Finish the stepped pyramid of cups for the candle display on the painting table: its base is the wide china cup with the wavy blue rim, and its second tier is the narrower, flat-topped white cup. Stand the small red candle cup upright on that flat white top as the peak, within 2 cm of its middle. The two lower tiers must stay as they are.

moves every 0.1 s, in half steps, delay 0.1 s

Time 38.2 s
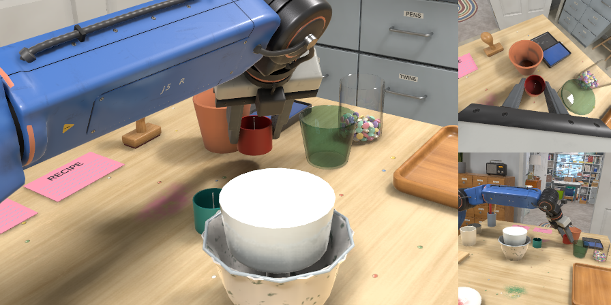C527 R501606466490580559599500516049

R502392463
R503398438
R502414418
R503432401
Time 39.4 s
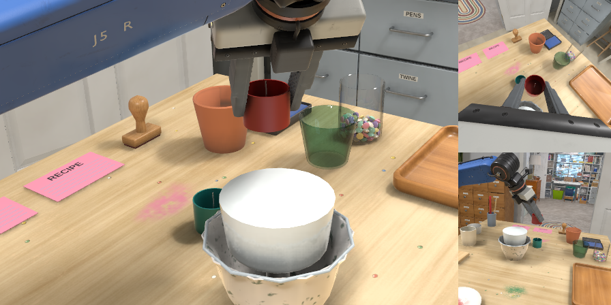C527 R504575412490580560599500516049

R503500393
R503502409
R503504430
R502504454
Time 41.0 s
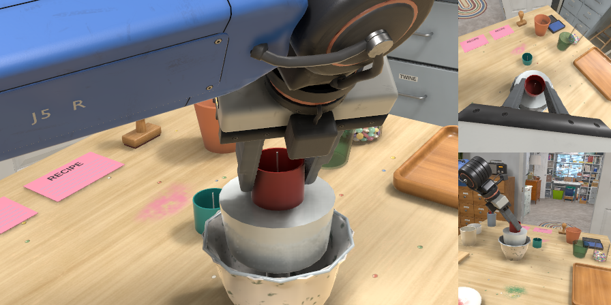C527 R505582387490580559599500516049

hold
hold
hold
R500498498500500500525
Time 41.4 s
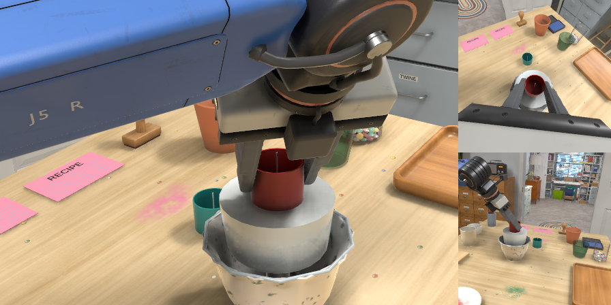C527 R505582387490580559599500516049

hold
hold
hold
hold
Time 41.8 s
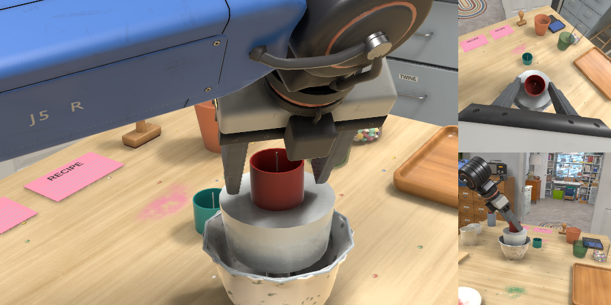C527 R505582387490580559599500516074

hold
R500484498502500500540
R499466496502500500540
R497442495500500500525
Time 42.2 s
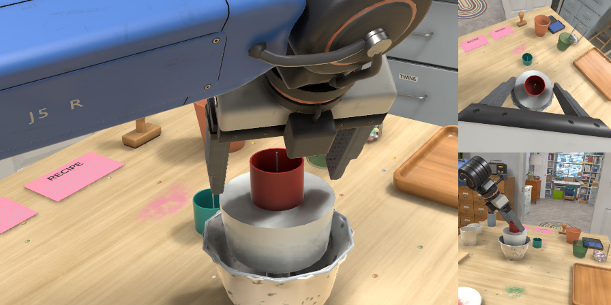C527 R505581387490580560599500516114

R492422492
R485410487
R478412482
R475428481
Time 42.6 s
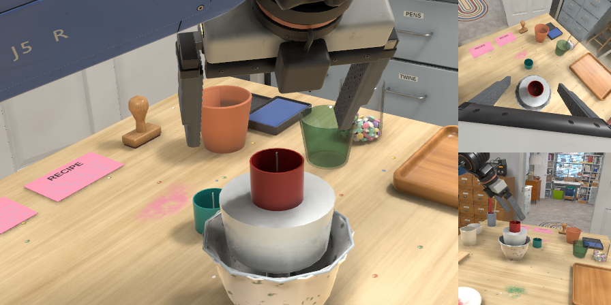C527 R503566386490580559599500516128

R476450483
R482470485
hold
R499494496
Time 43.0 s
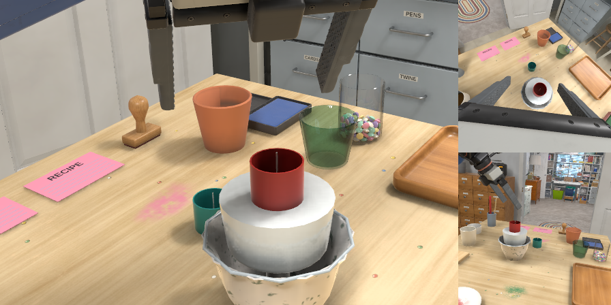C527 R499557383490580559599500516128

hold
hold
hold
hold
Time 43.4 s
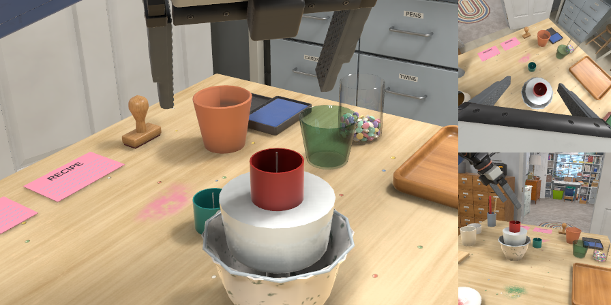C527 R499557383490580559599500516128

hold
hold
hold
hold
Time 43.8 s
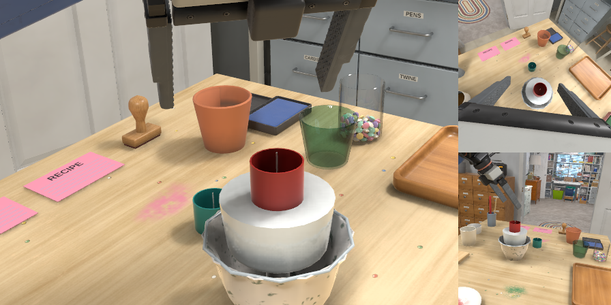C527 R499557383490580559599500516128

hold
hold
hold
hold
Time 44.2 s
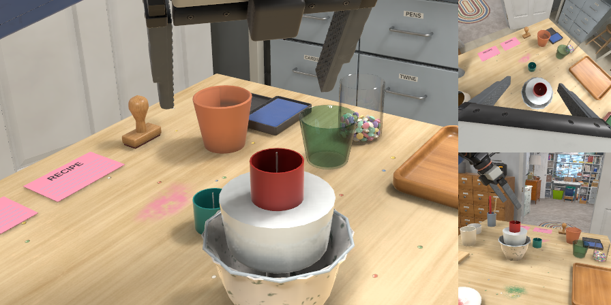C527 R499557383490580559599500516128

hold
hold
hold
hold
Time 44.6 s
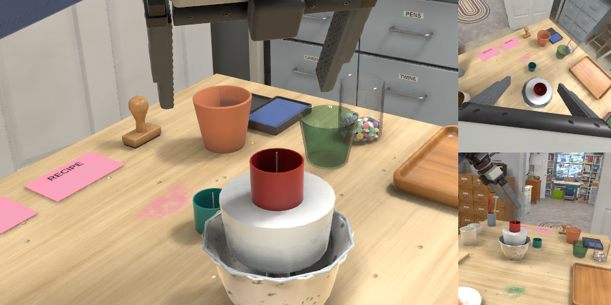C527 R499557383490580559599500516128

done
